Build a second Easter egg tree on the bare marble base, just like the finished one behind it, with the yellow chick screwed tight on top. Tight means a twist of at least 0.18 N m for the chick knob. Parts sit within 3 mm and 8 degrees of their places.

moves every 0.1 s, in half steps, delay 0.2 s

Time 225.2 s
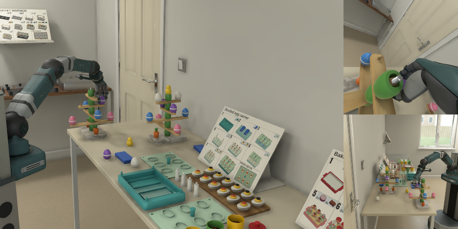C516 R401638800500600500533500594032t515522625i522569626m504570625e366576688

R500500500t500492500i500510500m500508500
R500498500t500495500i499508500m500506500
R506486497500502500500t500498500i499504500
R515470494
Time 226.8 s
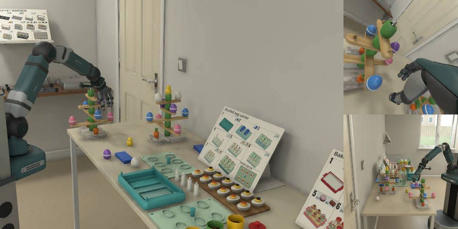C516 R414641764514599500531495595049t515514625i521579626m504579625e364554664

R511548401494496489500
R511548401494496489500
R511546401492496489500
R511546401492496487500
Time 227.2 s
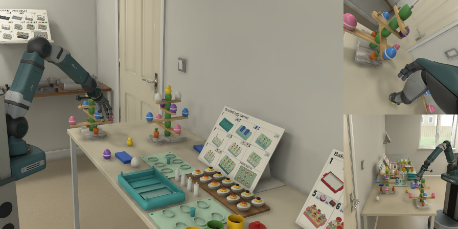C516 R416651743522597498528496596049t515514625i521579626m504579625e363548654

R510548399494498487500
R511548401494500487500
R511546403492500487500
R510544409492500487500
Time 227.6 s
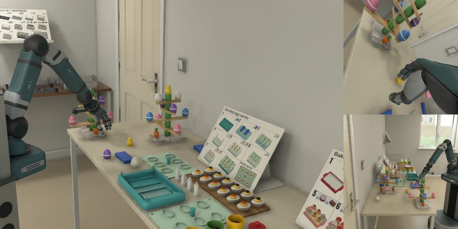C516 R418661722532595495525497597049t515514625i521579626m504579625e362546648

R507536430494500491500
R507524452495500495500
R506512475
R504504489498500498500
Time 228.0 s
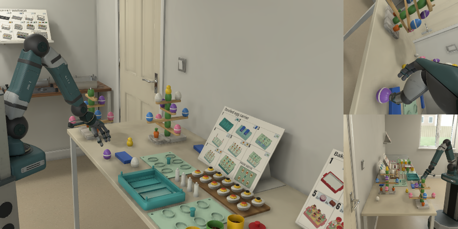C516 R420670704540591491525499597049t515514625i521579626m504579625e364546645

hold
hold
R500500500
hold
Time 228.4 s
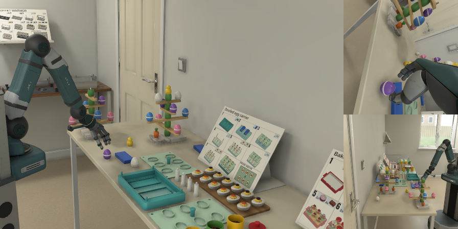C516 R421671700541591489524500597049t515514625i521579626m504579625e365546645

R502510500
R506526497500502500500
R510538496
R510542496500504500500
R510540496t500507500i500493500m500495500
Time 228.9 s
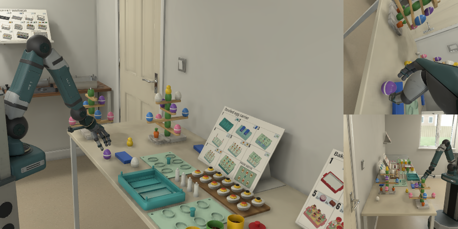C516 R421674700541591489525500597049t515514625i521579626m504579625e367547647

R508534497
R506522497i500493500m500495500
R502510498t500505500i500492500m500495500
Rt500505500i500497500m500495500
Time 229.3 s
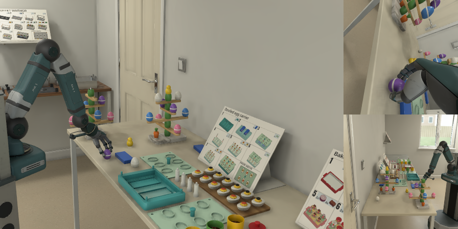C516 R423682700541591488527500596040t515519625i521574626m504576625e373551652

Rt500500499i500498499m500495500
Rm500495500
Rt501506499i500493499m500499500
Rt501512498i500491498m500499499
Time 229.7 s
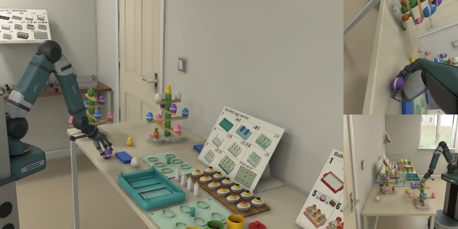C516 R424683699541591488527500596035t515521625i521571626m504570626e374552653

R500490500t501517497i500488498m500498499
R500470500t501517497
R494450511500498500500i499488497m500497498
R483438531500492500500t502515497
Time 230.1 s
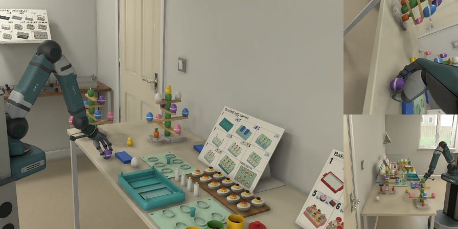C516 R424682699541591488527500596033t514521624i522569626m504569625e374552653

R470436553500486500500
R459442573500480500500
R451446585500478500500
R447448589500478502500
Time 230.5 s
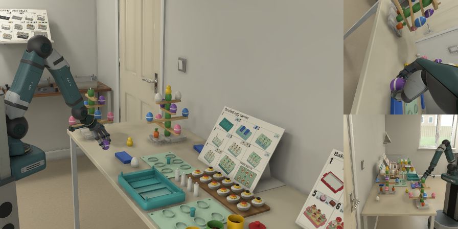C516 R420671705542591491521500598032t514522624i522569626m504569625e365546647

R447448589500478502500
R447448589500480500500
R446448592502480500500
R444450592502480500500
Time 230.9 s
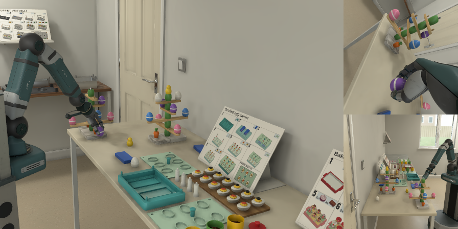C516 R410659723542591497505501600032t514522624i522569626m504569625e358544646

R441452590500482502500
R443452590500482502500
R443452590502482500500
R443452590502484500500
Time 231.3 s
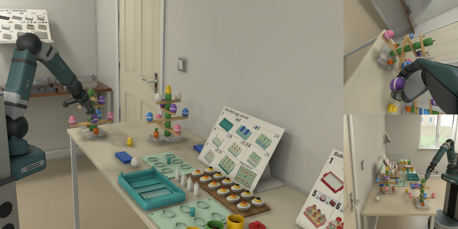C516 R399648743542591503491501600032t514522624i522569626m504569625e355545649

R441454590500484500500
R441456590500484500500
R441464590502486500500
R443476590502488502500
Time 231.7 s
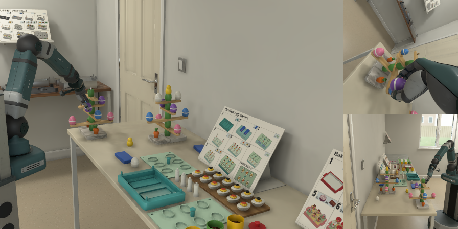C516 R388638762541591509478501598032t514522624i522569626m504569625e353547655

R450488579502488500500
R463500559502492500500
R477504534502496500500
R488502514
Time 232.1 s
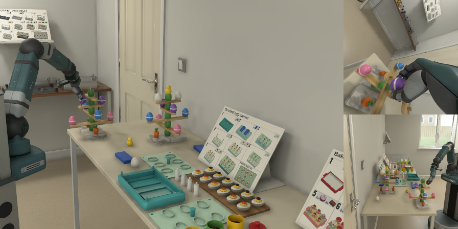C516 R377633780540591513469501595032t514522624i522569626m504569625e352552666

hold
R498500500500500500500t503515497m501497500
hold
R500500500
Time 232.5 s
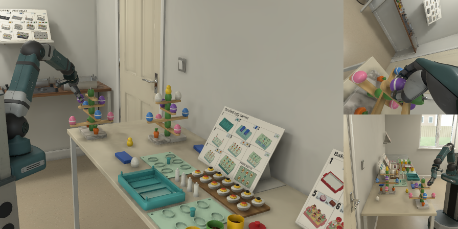C516 R374633785540591514467500594032t514522624i522569626m504569625e351555669

R500502498
R499506496
R499512496
R500516498
